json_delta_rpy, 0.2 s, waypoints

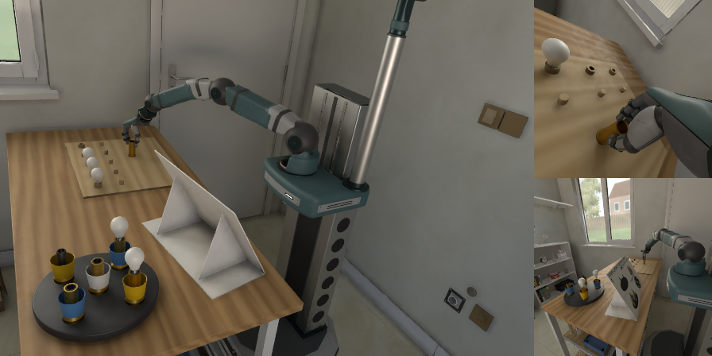R 435 -681 74, 0 0 -100, 47 -88 0, 29, tips 15 24 125, 22 67 126, 4 68 126. Base. Camera 878 967 796, -53 -73 -44, -84 52 14

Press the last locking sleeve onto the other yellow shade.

{"arm": {"rotation": {"roll": 0.0, "pitch": -0.1, "yaw": 0.1}, "grip": 0.19, "thumb": {"thumb_x": 0.0, "thumb_y": 5.0, "thumb_z": 0.0}, "index": {"index_x": 0.0, "index_y": -7.0, "index_z": 0.0}, "middle": {"middle_x": 0.0, "middle_y": -6.0, "middle_z": 0.0}}}
